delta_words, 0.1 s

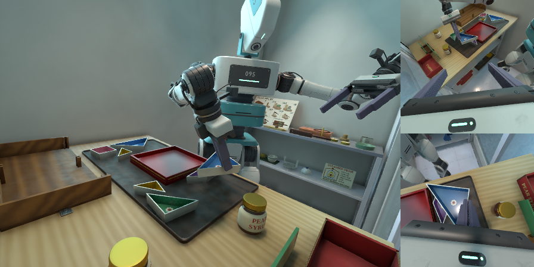R 97 218 509, 40 88 26, 39 9 -92, 2. L 470 40 619, -73 67 -13, -16 2 99, 128. Camera 321, 2 25 97, 100 -9 0

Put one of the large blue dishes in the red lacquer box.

R left 8 up 1 away 16 ccw 9 close 2 L right 0 tipaway 0
